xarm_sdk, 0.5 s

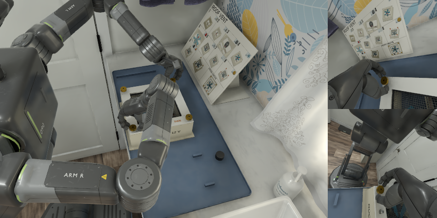R 324 49 114, 0 0 -100, -93 38 0, 30, tips 15 24 124, 24 69 126, 7 69 125, -10 40 66, -21 40 59. L 501 289 115, 0 0 -100, -77 -64 0, 30, tips 15 -24 124, 24 -69 125, 7 -69 126, -10 -40 66, -21 -39 59. Base. Camera 354 -525 822, 9 67 -74, 99 -12 2
right.set_servo_cartesian([323.9, 49.2, 113.6, -180.0, -0.2, -112.1])
right.set_gripper_position(269)
right.move_thumb(14.5, 23.8, 124.5)
right.move_index(24.1, 69.4, 125.7)
right.move_middle(6.6, 68.9, 125.2)
right.move_ring(-9.7, 40.4, 65.6)
right.move_little(-21.1, 39.6, 59.3)
left.set_servo_cartesian([500.6, 288.6, 114.6, 179.9, -0.3, -50.0])
left.set_gripper_position(262)
left.move_thumb(14.6, -24.4, 124.4)
left.move_index(23.6, -68.8, 125.1)
left.move_middle(6.7, -69.1, 125.7)
left.move_ring(-9.7, -40.1, 66.0)
left.move_little(-21.4, -38.8, 59.2)
base.move(0.0, 0.0, 0.0)

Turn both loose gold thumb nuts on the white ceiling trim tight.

right.set_servo_cartesian([324.2, 46.9, 113.5, -180.0, -0.2, -112.2])
right.set_gripper_position(268)
right.move_thumb(14.5, 23.5, 124.2)
right.move_index(23.4, 70.2, 125.1)
right.move_middle(6.6, 68.9, 125.3)
right.move_ring(-9.8, 40.5, 65.5)
right.move_little(-21.3, 39.7, 59.2)
left.set_servo_cartesian([500.8, 287.6, 114.1, 179.9, -0.2, -50.1])
left.set_gripper_position(261)
left.move_thumb(14.8, -24.6, 124.4)
left.move_index(23.1, -68.5, 125.1)
left.move_ring(-9.8, -40.1, 65.7)
left.move_little(-21.3, -39.0, 59.1)
